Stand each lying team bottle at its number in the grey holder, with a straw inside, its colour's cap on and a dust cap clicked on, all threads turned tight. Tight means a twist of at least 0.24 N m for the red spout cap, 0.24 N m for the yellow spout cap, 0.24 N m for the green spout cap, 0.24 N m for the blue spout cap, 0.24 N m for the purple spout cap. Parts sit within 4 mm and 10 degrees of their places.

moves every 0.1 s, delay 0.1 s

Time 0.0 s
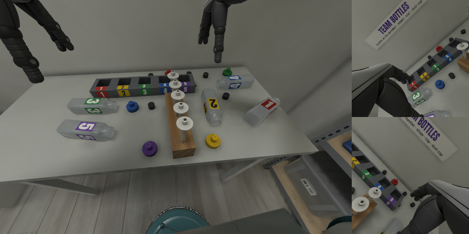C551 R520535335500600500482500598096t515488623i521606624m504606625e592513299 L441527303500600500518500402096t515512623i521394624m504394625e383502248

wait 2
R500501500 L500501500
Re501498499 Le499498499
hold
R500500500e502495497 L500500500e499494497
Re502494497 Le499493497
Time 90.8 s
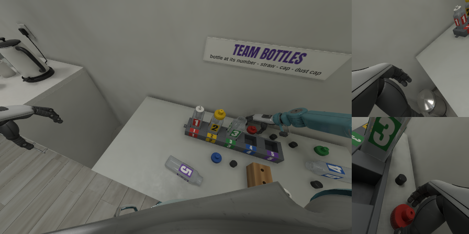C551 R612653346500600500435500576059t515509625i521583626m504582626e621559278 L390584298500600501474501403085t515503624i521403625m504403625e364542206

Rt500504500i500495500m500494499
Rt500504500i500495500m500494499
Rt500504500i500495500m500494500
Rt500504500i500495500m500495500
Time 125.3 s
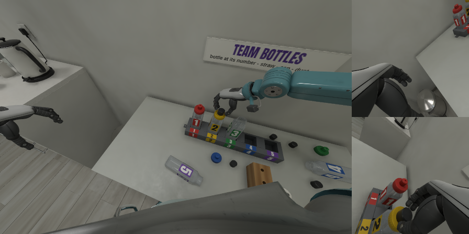C551 R550604340500600500435501576032t515522625i521569626m504570625e622536280 L390584298500600501474501403085t515503624i521403625m504403625e364542206

Rt500506500i500494500m500495500
Ri500494500m500495500
R500499500t500502499i500498499m500499499
R500497500t500509498i500494498m500498499
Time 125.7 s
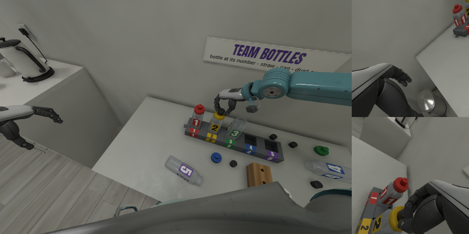C551 R550604340500600500435501576025t515525625i521565626m504566626e622536280 L390584298500600501474501403085t515503624i521403625m504403625e364542206

R500496500t501517495i499491497m500497498
R500496500t502521494i499488496m500494498
Rt502519494
Ri499487496m500493498
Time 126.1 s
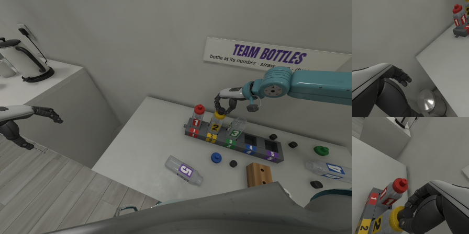C551 R550602340500600500435501576023t515527624i521565625m504566625e622536280 L390584298500600501474501403085t515503624i521403625m504403625e364542206

hold
hold
R500503500t501514496i500490497m500495498
R500505500t500505499i500497499m500498499
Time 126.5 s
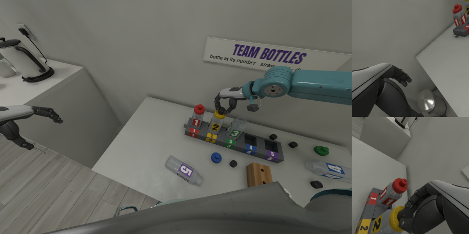C551 R550602340500600500435501576023t515527624i521565625m504565625e622536280 L390584298500600501474501403085t515503624i521403625m504403625e364542206

R500504500t500499500i500501500m500501500
R500499500t500499500i500502500m500502500
R500484500t500499500i500502500m500502500
R501469501501501499500t500498500i500502500m500502500
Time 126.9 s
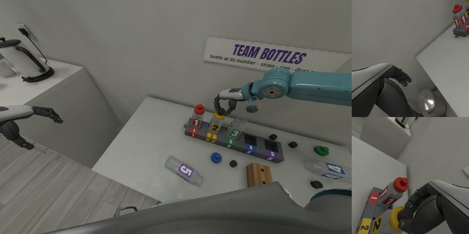C551 R550603340501600499435501576027t515525624i521567626m503567625e622536280 L390584298500600500474501403085t515503624i521403625m504403625e364542206

R504461502502503496500t500495500i500506500m500505500
R508461504502504494500t500489500i500511500m500511500
R512472506502505493500t500485500i500515500m501515500
R514485507502505493500t500483500i500517500m501517500
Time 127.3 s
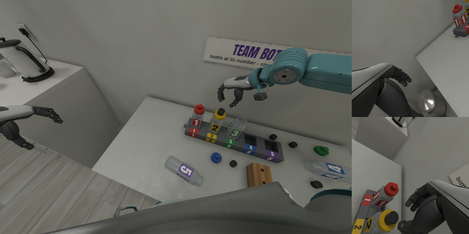C551 R552589341505600502437502578037t515520624i521573626m503573625e623533278 L390584298500600501474501403085t515503624i521403625m504403625e364542206

R510494505t500483500i500517500m500517500
R504498502501501498500m500511500
hold
hold
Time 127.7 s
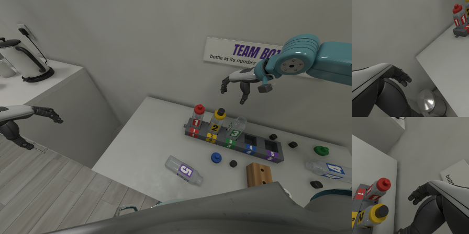C551 R556584343512599504441504581079t515500624i521594626m504594626e623532278 L390584298500600500474501403085t515503624i521403625m504403625e364542206

B499499499
B494496496
B484491489
B472485480
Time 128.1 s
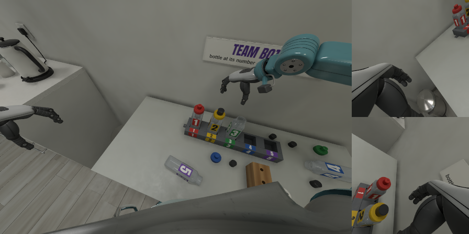C552 R556585343513599504441504581081t515498624i521595626m504594625e625532275 L390585298501600500474500403085t515503624i521403625m504403625e365541205

B462479473
B455475468
B450473464
B447472463
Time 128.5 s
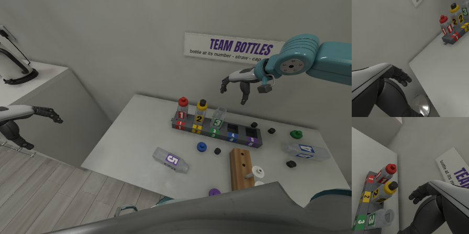C551 R556585343512599504441504581081t515498624i521595626m504594625e623532278 L390584298500600500474500403085t515503624i521403625m504403625e364542206

B447472463
B450473465
B456476468
B464480474
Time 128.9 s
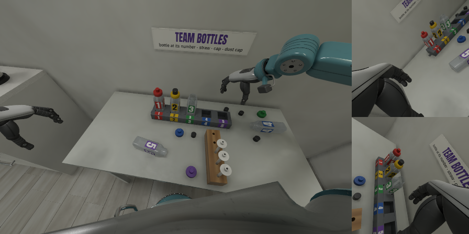C551 R556584343512599504441504581081t515498624i521595626m504594625e622532278 L390584298500600501474501403085t515503624i521403625m504403625e364542206

B474485481
B485492489
R498500502499500500500
hold
